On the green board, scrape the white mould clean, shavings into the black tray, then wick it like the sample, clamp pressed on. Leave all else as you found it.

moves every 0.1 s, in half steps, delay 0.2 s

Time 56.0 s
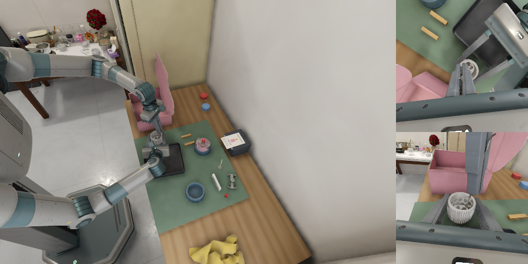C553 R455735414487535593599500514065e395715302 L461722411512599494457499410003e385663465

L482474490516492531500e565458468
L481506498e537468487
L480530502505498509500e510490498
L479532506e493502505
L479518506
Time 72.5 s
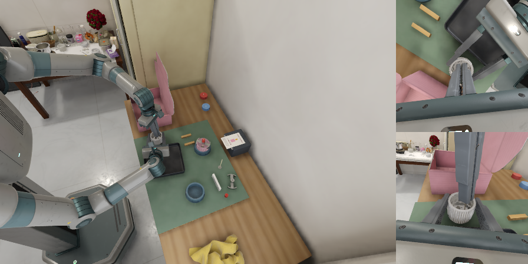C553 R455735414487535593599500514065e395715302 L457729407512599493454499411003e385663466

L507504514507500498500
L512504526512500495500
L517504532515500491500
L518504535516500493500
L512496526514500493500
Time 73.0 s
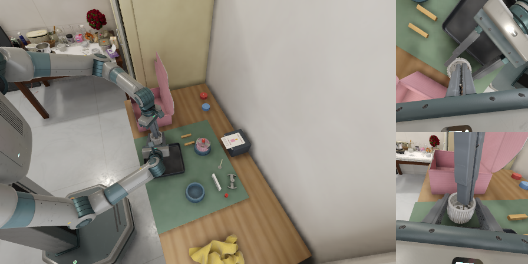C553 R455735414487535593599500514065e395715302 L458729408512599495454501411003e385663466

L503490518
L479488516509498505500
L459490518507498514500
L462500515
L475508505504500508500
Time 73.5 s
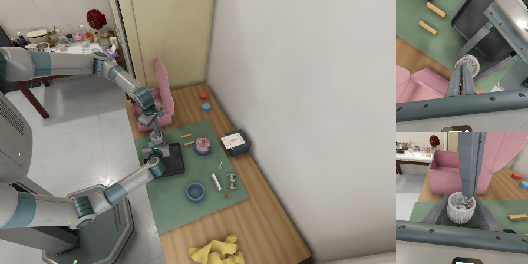C553 R455735414487535593599500514065e395715302 L457727413512599502454508411003e385661467

L486512491498500506500
L487508481493500505500
L488504474489500507500
L485504472488500505500
L493504486495500503500
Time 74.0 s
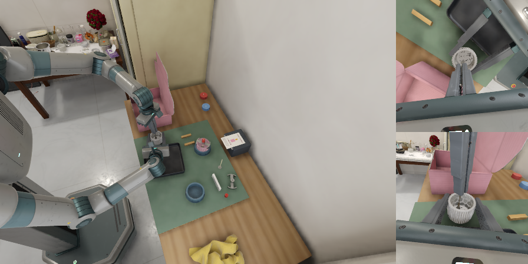C553 R455735414487535593599500514065e395715302 L453729413508600502454505411003e384661467

L503504505501500498500
L511504522508502496500
L515504528512500495500
L507504516508500496500
L498504496500498500500
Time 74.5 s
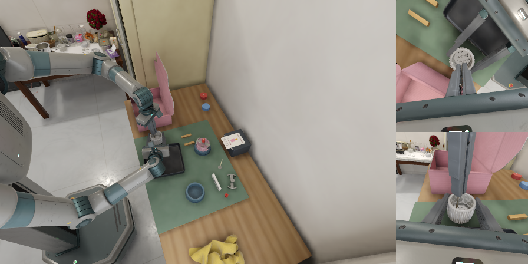C553 R455735414487535593599500514065e395715302 L454729413507600501453505412003e384661468

L488504480492500504500
L483504470488500505500
L488504477492500504500
L497504495499500502500e503496500
L507504511504500498500
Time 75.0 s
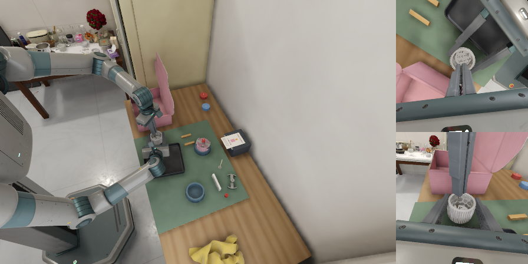C553 R455735414487535593599500514065e395715302 L453729412507600500454503411003e384662467

L510504519508500496500
L510504519509500495500
hold
hold
hold
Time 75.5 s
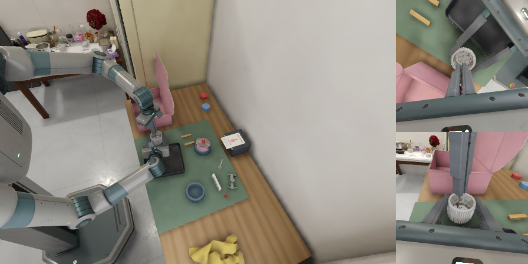C553 R455735414487535593599500514065e395715302 L454729413507600502454505411003e385661468

hold
hold
hold
hold
R498506499 L503496505
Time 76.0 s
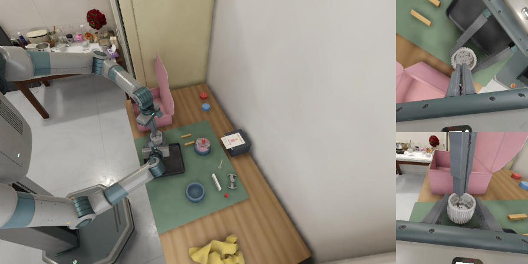C553 R455735414487535593599500514065e395715302 L454729413508600502454505411003e385661468

R498508499 L505488504503498497500
L507484501505488497500
L510482498505478497500
L513484497508470496500
L514486499510468498500
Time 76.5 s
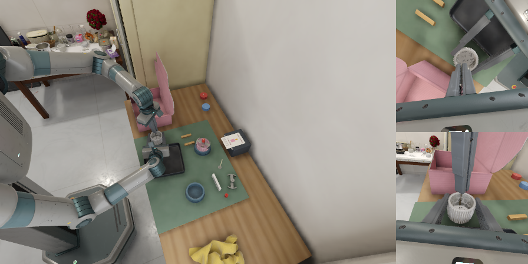C553 R455735414487535593599500514065e395715302 L455727414509599505459509409003e386660467

L511490506510476498500
L508494509507486498500
L502498510
hold
hold
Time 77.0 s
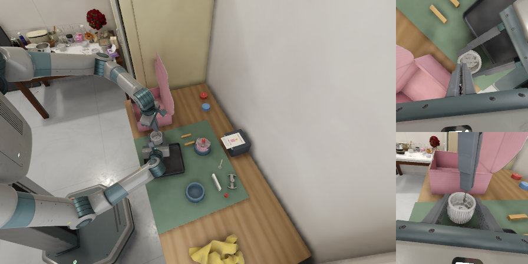C553 R455735414487534593599500514065e395715302 L457725415509599511474513404003e389661465

hold
L498470509504504498500
L498446512504506498500
L508444509503510500500
L515468504504510501500
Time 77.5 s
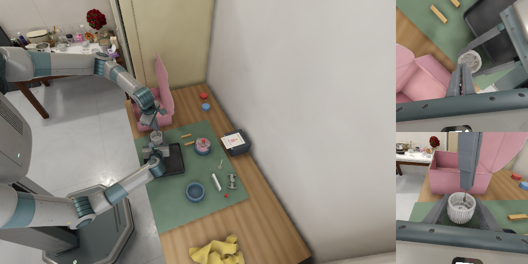C553 R455735414487534593599500514065e395715302 L457722415510599511472513405003e388659466

L514514501506510499500
L507546501505510497500
R497508495 L502566504504510495500
L498562506504510498500
L496526507504510498500
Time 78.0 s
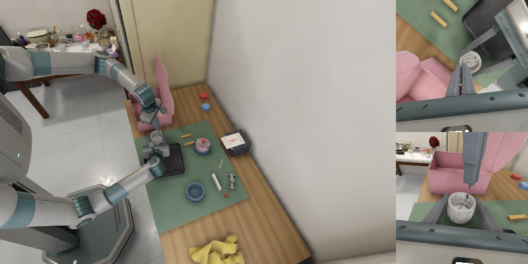C553 R456735414487534593599500514065e395715303 L459724415510599510466513407004e389660465

L499486507504510498500
L498450509504510498500
L498428509504510498500e510458516
L506438505504510498500
L514468499504510498500
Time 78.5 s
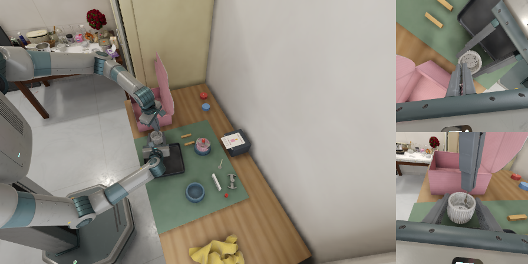C553 R456735415487534593599500514065e395715302 L458722416511599509459513410003e388658467

L513512497504508498500
L508548499505510497500
L502566501504510495500
L497562503503510497500
L499524504503510497500
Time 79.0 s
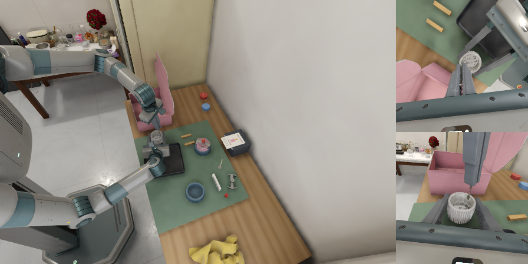C553 R456735415487534593599500514065e395715303 L459724415511599509453513413004e389658466

L499486504504510498500
L499450507504510498500
L499428507504510498500
L506438502504510498500
L512468495504510498500
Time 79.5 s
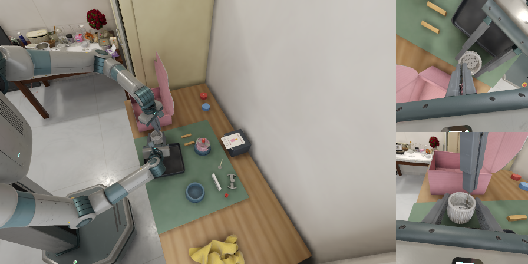C553 R456735415487534593599500514065e395715303 L459722415513599507447513416003e388657468

L512512495504510498500
L508546496504510495500
L502564501503510497500
L499560504503510497500
L499526504503510497500
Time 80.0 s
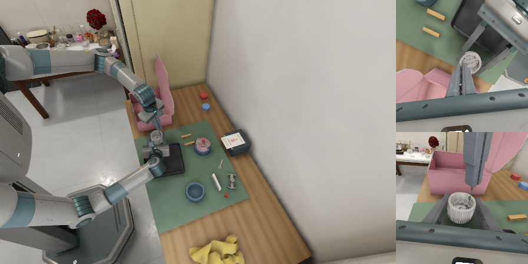C553 R456735415487534593599500513065e395715303 L460724414513599507441513421004e389657467

L501486506503510497500e500486510
L499450507503510497500
L499426507503510497500
L506438499503510497500
L512466492504510498500
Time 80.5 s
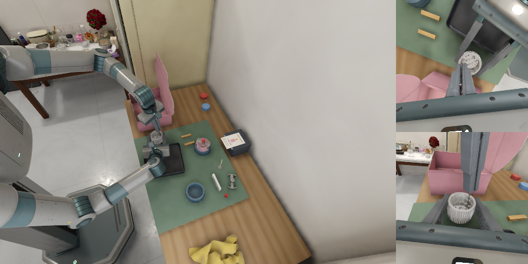C553 R456735415487534593599500514065e395715303 L459721415514599505435513426003e388655469

L512512492504510498500
L507546495503510497500
L503566500501510496500
L500560503501510496500
L502524504501510498500
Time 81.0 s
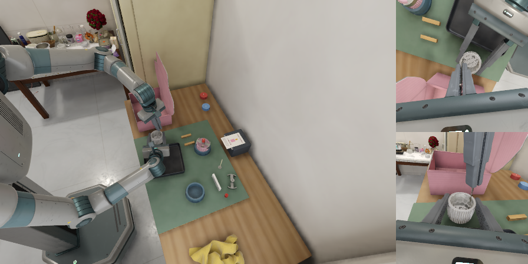C553 R456735415487534593599500513065e395715303 L460724414514599505430514430004e389656468

L501490506503508497500
L502478504503506497500
hold
hold
hold
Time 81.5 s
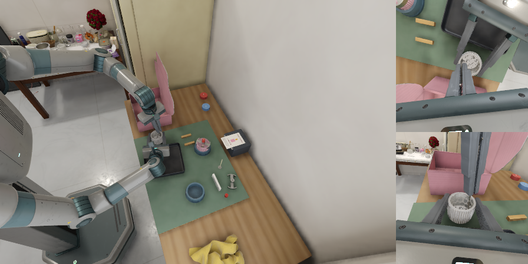C553 R456735415487534593599499514065e395715302 L460726414514599504426513434003e387656468

hold
hold
L503464503503504497500
R495510493 L502440504503506497500
L507440498503510497500
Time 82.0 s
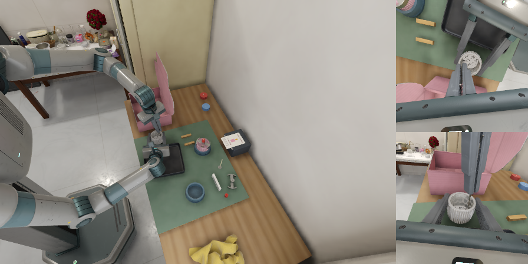C553 R456735415487534593599499513065e395715302 L460724414514599503425513435003e388656468

L512468489503510497500
L512512489503510497500
L508548494501510496500
L501564498501510496500e488524495
L500560503501510496500
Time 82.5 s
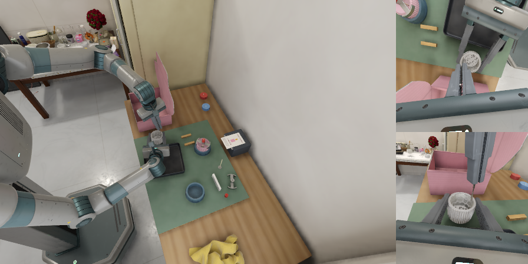C553 R456735415488534593599500513065e395715303 L461721413515599503422513439003e389654468

L500524503501510498500
L502484504501510498500
L501448506503510497500
L501426506503510497500
L505438497503510497500
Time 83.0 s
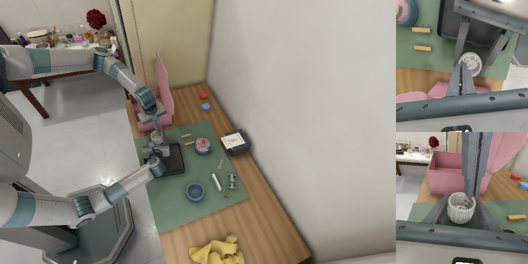C553 R456735415487534593599500514065e395715303 L461725413515599501417513445003e388654469

L510468488503510497500
L510512488503510497500
L505548494501510496500
L503564497499510494500
L500560500501510496500
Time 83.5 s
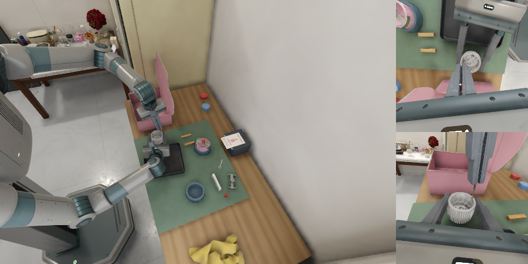C553 R456735415488534593599500513065e395715303 L461721412514599501414513451003e389652469

L500524503500510497500
L503484503500510497500
L503448503501510496500
L503426503503510497500
L505438494503510497500
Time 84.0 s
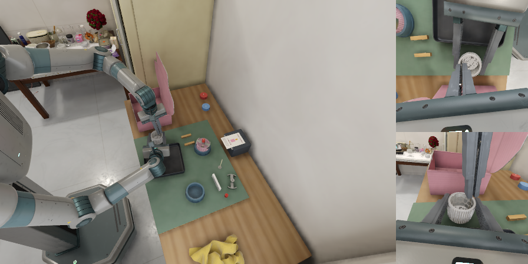C553 R456735415488534593599499513065e395715303 L461725413515599499411513457003e387654469

L509466486501510496500
L507512485501510496500
L505546491500510497500
L503564497500512497500
L502560501500510497500
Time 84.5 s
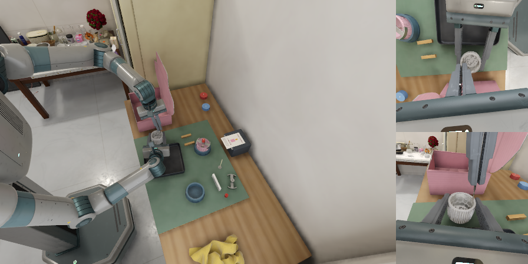C553 R456735415488534593599500513065e395715303 L462721411515599499408514464004e389652469

L502524501500510497500e495504503
L502484501501510496500
L503446503500510497500
L503424503501510496500
L505438494501510496500
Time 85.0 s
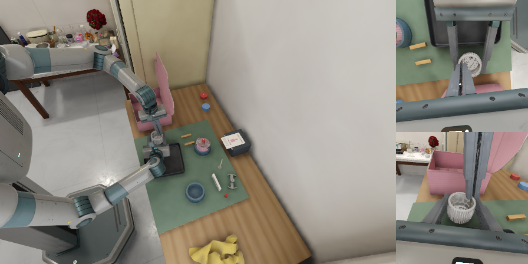C553 R456735415488534593599499513065e395715302 L461725412515599496405513471003e388652470

L506468484501510496500
L504512485501510496500
L503542490501510496500
L501546496
L503530500500504497500
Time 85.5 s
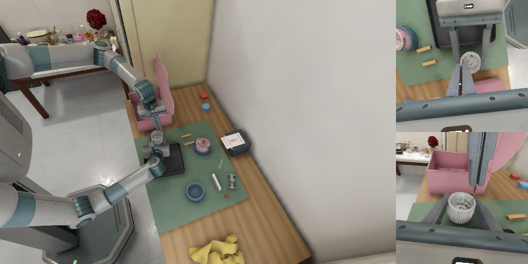C553 R456735415488534593599500513065e395715303 L462721410515599496404514478003e389650470

hold
hold
hold
hold
L501518498500504497500
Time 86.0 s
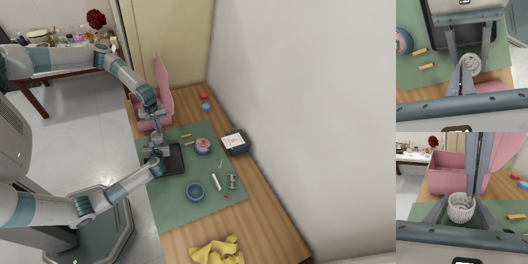C553 R456735415488534593599500513065e395715303 L462725410514599495403513479003e389652470

L501530498500506497500
L503514500501508496500
L503480500500510497500
L504446501500510497500
L504426501501510496500
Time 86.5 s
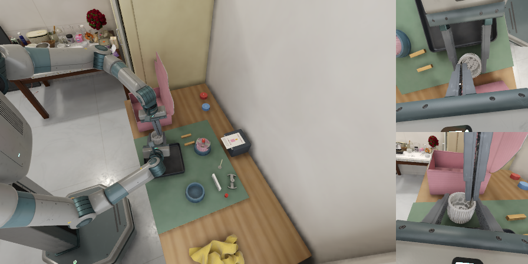C553 R456735415488534593599499513065e395715302 L461728411514599495402513483003e388653470

L504438493501510496500
L503466484501510496500
L501512486500510497500
L502546491500510497500
L501564496498510496500
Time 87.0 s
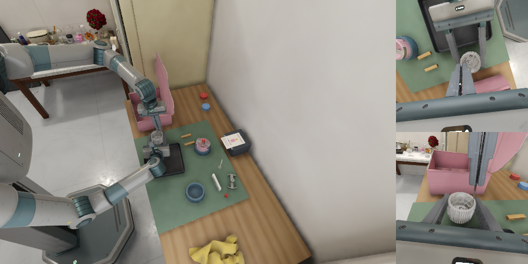C553 R456735415488534593599500513065e395715302 L462719410514599494401513490003e390649470

L501558498498510496500
L501524498498510496500
L503484500500510497500e501486506
L504446501500510497500e505466512
L504424501500510497500
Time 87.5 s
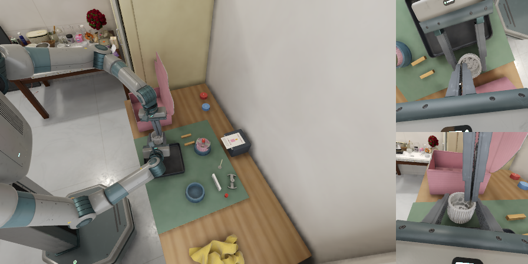C553 R456735415488534593599499513065e395715302 L461728410514599492401514497003e388652470

L504438493500510497500
L501466483500510497500
L500512484500510497500
L500546490498510496500
L499564494497510497500
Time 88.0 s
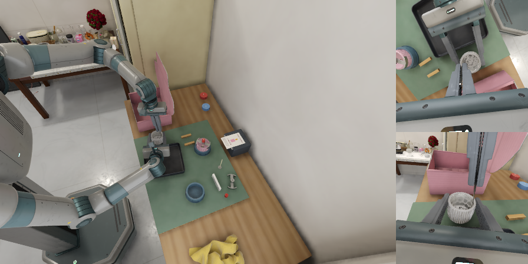C553 R456735414488534593599500513065e395715302 L461720409513599492401513505003e390647471

L501560498498510496500
L503522500500510497500
L503484500500510497500
L506446499500510497500
L506426499500510497500
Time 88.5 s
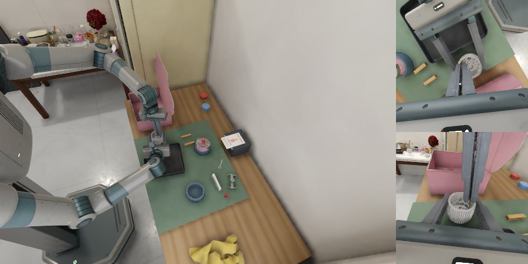C553 R456735414488534593599499513065e395715302 L461728409512599490402513512003e389651470

L502436491499510494500
L498466483498510496500
L497512485498510496500
L498546490498510496500
L499564494497510497500
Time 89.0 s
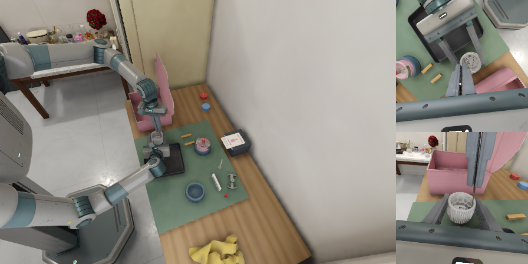C553 R456735414488534593599500513065e395715302 L461719408512599490403514518003e390647471

L501558498500510497500
L503522497498510499500
L503488497
L503476497
L503478497498502496500
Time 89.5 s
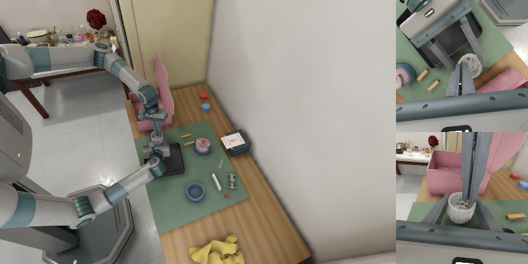C553 R456735414488534593599499513065e395715302 L461728408510599488404513525003e389651470

hold
hold
hold
hold
L504492495500500497500
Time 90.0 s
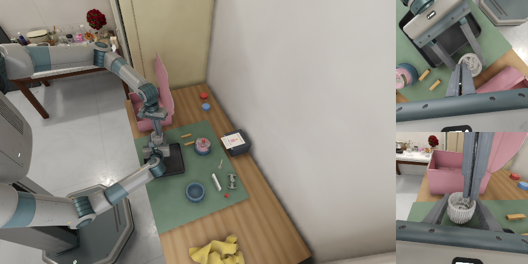C553 R456735414488534593599499513065e395715302 L461726408511599488404513526003e389650470

hold
L504494493
L505488491
L506464487498498496500e509480502
L506440487498496496500
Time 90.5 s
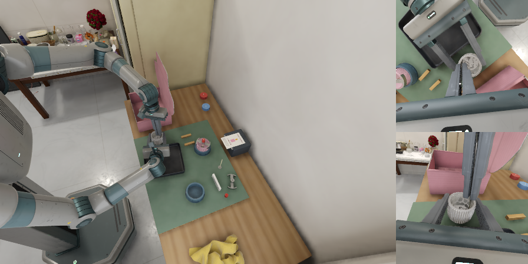C553 R456735414488534593599499513065e395715302 L461726408510599489404513526003e389650470

L510442498498492496500
L512466507498490496500
L511510509499488494500
L507544504501488493500
L506564499501488493500
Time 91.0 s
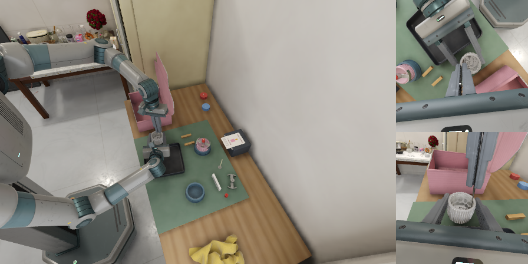C553 R456735414488534593599500513065e395715302 L462720408510599489403512520004e391646471

L504560495499488494500
L504526495499488494500
L505484494499488494500
L506448492499488494500
L508424494499488494500
